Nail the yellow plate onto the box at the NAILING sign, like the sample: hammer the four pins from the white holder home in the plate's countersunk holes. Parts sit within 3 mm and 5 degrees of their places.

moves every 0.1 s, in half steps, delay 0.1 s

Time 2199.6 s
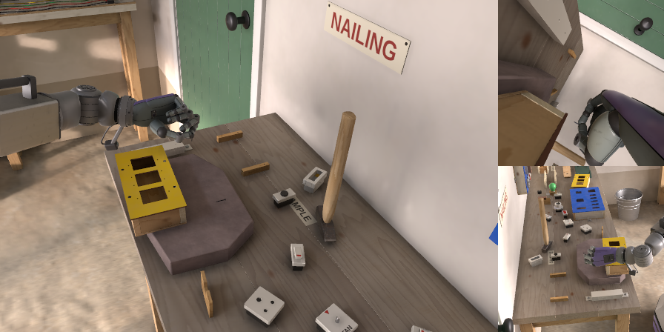C538 R475621424579521442559499581000t517543603i521553603m506540591r492529564l483531557e409600408

Rm499505506
Rm500505506
Rm500501503
Rm501496500
Rm500506506
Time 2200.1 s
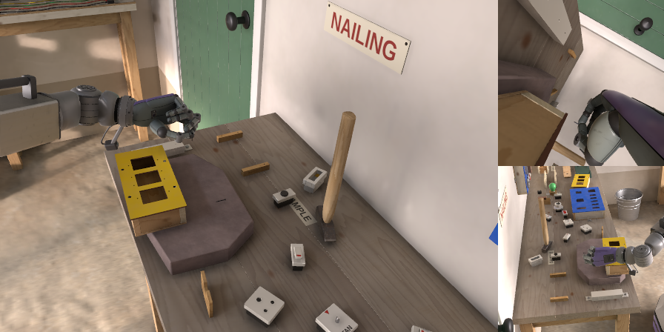C538 R475621424579521442559499581000t517543603i521553603m505545596r492529564l483531557e409600408

Rm500506506
Rm500506506
Rm500505505
Rm500504505
Rm500504504
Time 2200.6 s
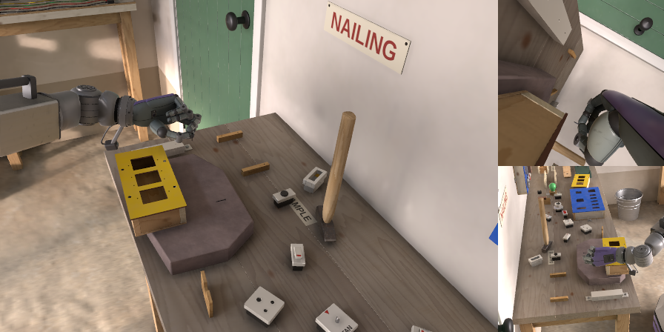C538 R475621424579521442559499581000t517543603i521553603m505549602r492529564l483531557e409600408

Rm500503504
Rm500502503
Rm500502503
Rm500502503
Rm500502503
Rm500502503
Rm500496500
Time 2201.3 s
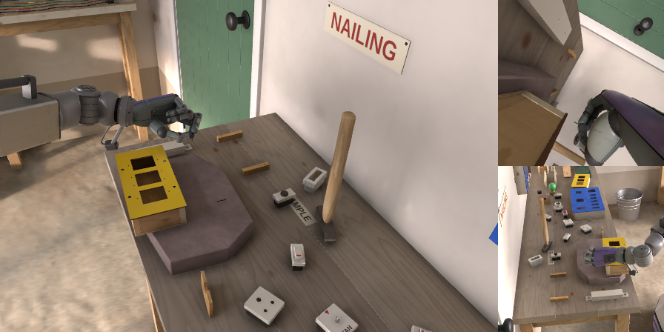C538 R475621424579521442559499581000t517543603i521553603m505555610r492529564l483531557e409600408

Rm500496500
Rm500496500
Rm500496500
Rm500496500
Rm500496500
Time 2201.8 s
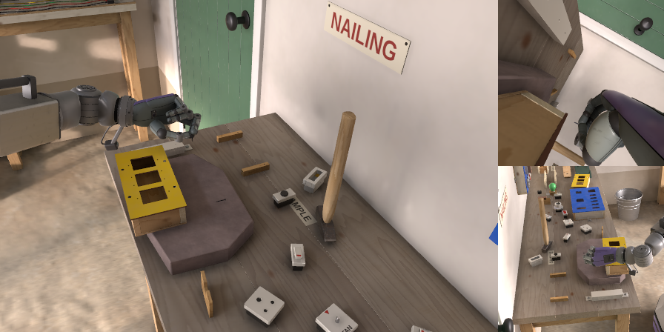C538 R475621424579521442559499581000t517544603i521553603m505551611r492529564l483531557e409600408

Rm500496500
Rm500496500
Rm500496500
Rt503510493m500496500
Rm500496500
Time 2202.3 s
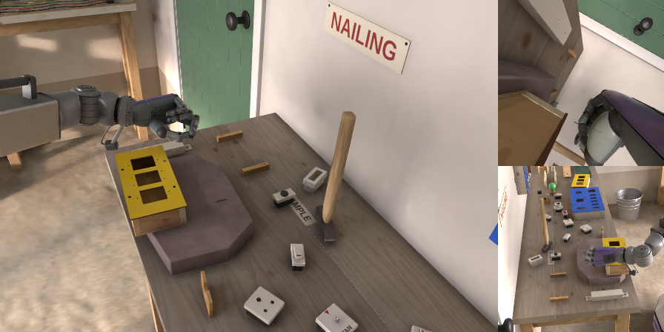C538 R475621424579521442559499581000t516544602i521553603m505546612r492529564l483531557e409600408

Rm500496499
Rm500496499
Rm500496499l501500504
Rm500497500
Rm500500501
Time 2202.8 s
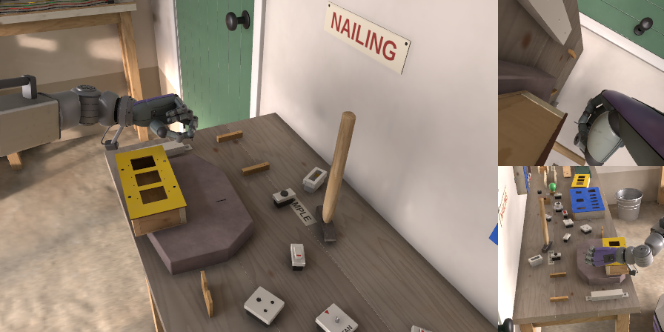C538 R475621424579521442559499581000t517544603i521553603m505540612r492529564l483531558e409600408

Rm500502501l501500503
hold
Rl501500503
Rm500501500
Rm500502500l502500503
Rm500503500
Rl502500503
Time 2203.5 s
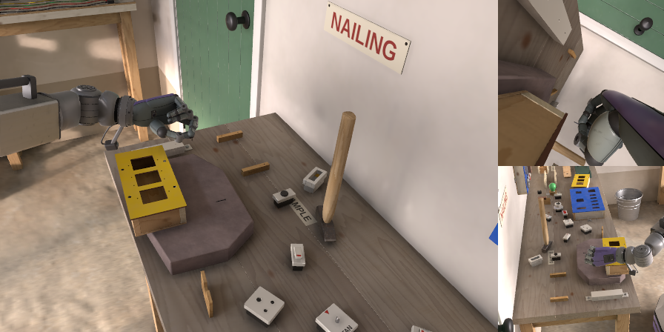C538 R475621424579521442559499581000t517544602i521553603m505542612r493529565l483530560e409600408

Rm500502501
Rm500501502l502500503
Rm500499501
Rm500497500l502500503
Rt501499500i500498498m501492484r499502512l499503509
Rt501502499i500495497m501492472r499501510l500503506
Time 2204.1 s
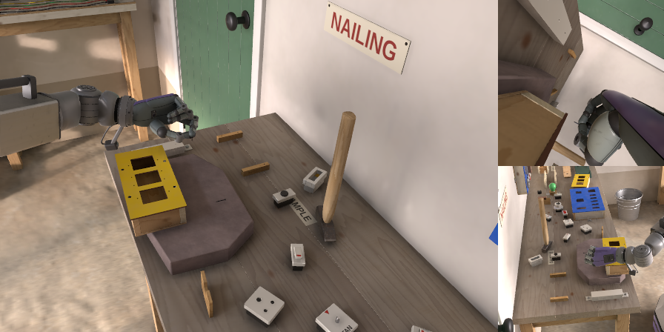C538 R475621424579521442559499581000t517544603i521553603m505543613r493529565l483529562e409600408

Rt502506497i501492495m501492473r499500503l501502500
Ri501493495r499499496l502500496
Rt501507496
Rm501498496r500499496l501500496
Rm501498496r500499496l501500496
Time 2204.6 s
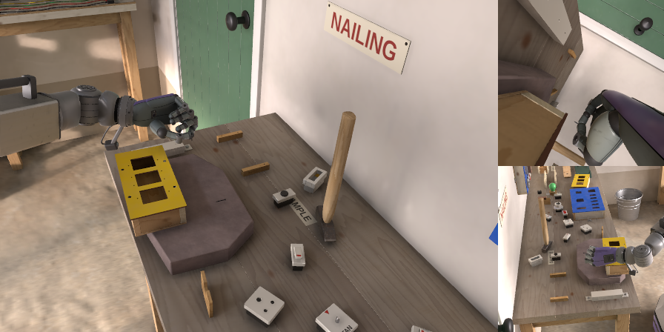C538 R475621424579521442559499581000t518543603i520552603m506533584r492530571l482531565e409600408

Rm501498495r500499496
Rm500499495r500500496l501500496
hold
Rm500500497r500500497l501500497
Rm500500497r500500497
hold
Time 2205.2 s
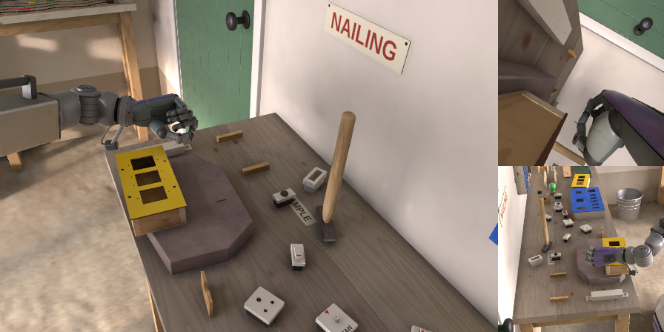C538 R475621424579521442559499581000t519543603i521552603m507531576r492529564l482531557e409600408

Rm500500497
hold
hold
Rm500501498
hold
hold
Rm500501498
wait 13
Rt501511492i502489491m500500501r499501500l501500501
Rt502515489i503486488
Ri503486487r499500500
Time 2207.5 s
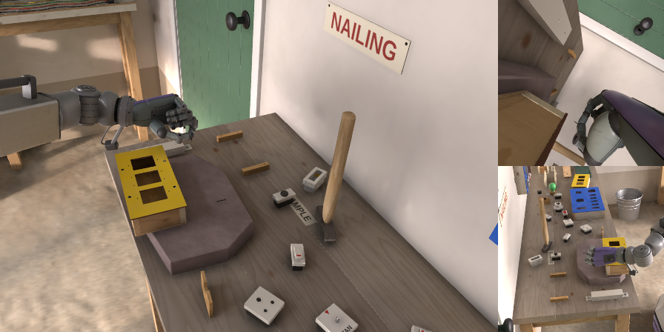C538 R475621424579521442559499581000t518543603i521552603m507533570r492529563l482531557e409600408

Rm500500499l501500500
hold
Rr500500499
hold
Rm499500507
Rm499502510
Rm499503510
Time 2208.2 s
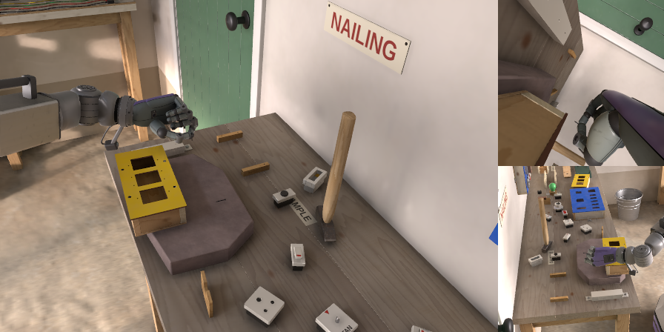C538 R475621424579521442559499581000t518543603i520552603m507532573r492529564l482531557e409600408

Rm499504510
Rm499504510
Rm500505509
Rm500506509
Rm500506509
